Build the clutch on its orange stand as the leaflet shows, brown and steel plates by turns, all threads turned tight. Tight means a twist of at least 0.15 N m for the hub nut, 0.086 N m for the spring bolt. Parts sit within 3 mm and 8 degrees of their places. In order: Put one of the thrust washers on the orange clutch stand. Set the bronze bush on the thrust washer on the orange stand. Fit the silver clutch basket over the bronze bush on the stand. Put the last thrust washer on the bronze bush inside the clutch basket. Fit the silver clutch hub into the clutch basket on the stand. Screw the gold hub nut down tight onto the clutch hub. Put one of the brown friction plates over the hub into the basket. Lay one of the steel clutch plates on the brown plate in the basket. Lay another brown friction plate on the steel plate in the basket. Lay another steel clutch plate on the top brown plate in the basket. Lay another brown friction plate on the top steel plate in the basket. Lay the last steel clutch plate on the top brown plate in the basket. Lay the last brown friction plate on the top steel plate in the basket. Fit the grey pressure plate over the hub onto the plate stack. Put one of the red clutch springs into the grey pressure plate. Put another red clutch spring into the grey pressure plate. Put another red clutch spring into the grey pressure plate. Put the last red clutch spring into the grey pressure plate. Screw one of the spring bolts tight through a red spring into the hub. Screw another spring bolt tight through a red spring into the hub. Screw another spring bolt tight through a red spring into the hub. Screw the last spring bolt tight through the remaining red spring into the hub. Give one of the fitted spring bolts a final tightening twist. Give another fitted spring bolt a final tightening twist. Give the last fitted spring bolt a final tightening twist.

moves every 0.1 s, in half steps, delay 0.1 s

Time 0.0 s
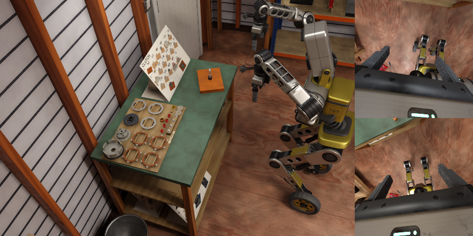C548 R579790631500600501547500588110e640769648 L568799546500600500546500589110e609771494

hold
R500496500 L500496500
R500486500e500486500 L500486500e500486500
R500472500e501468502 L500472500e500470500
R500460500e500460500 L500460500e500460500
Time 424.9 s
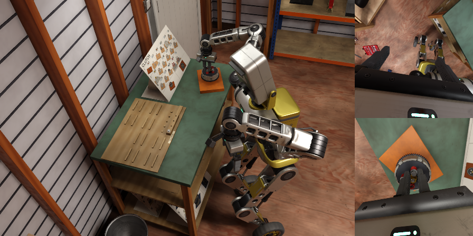C548 R510850654500600500401500516018e577777636 L522766433500600500476500597110e588738421

R500500500500384500500
R500500500500384500500
R499500498498412501500
R500500500500458500500
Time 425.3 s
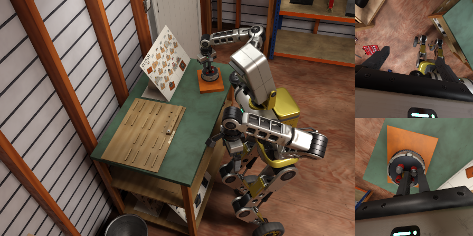C548 R509850654500600500420500440018e578780636 L522766433500600500476500597110e588738421

hold
hold
R500500500500500500489
hold
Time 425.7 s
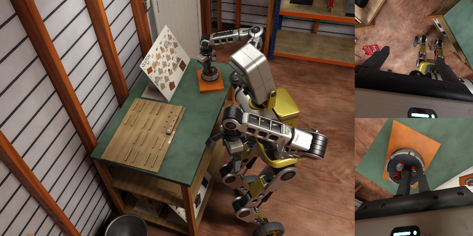C548 R509850654500600500423500436011e578780636 L522766433500600500476500597110e588738421

hold
hold
R500500500500510500496
R500500500500550500500e500500500
R500500500500592500500
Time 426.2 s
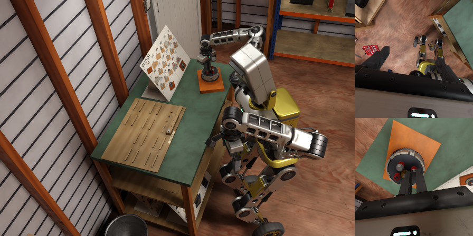C548 R509850654500600500418500443011e578780636 L522766433500600500476500597110e588738421

R500500500500610500500
R500500500500614500500
R500500500500614500500
R500500500500610500500
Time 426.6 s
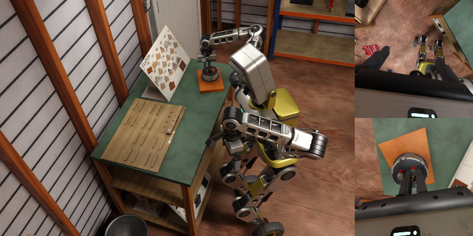C548 R509850654500600500402500522011e577776636 L522766433500600500476500597110e588738421

R500500500500582500500e499494498
R500500500499554498500
R500500500499540498500
R500500500500538500500
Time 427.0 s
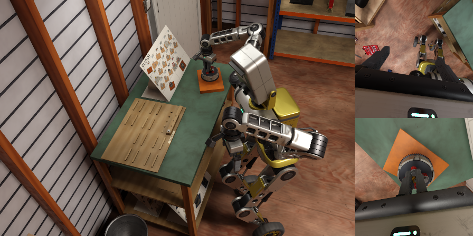C548 R509850654500600500429500571011e576774635 L522766433500600500476500597110e588738421

R500500500500538500500
R500500500502542499500
R500500500500500500500
hold
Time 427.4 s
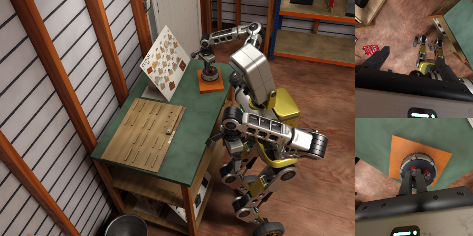C548 R509850654500600500450500587011e576773635 L522766433500600500476500597110e588738421

hold
hold
hold
R500500500500506500500
R500500500500536500500
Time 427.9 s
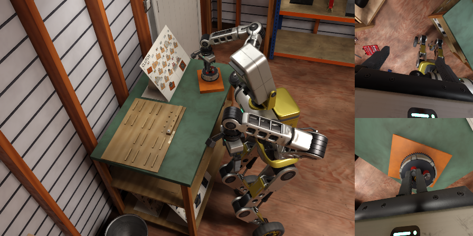C548 R509850654500600500443500582011e576773635 L522766433500600500476500597110e588738421

R500500500500570500500
R500500500500584500500
R500500500500582500500
R500500500500552500500
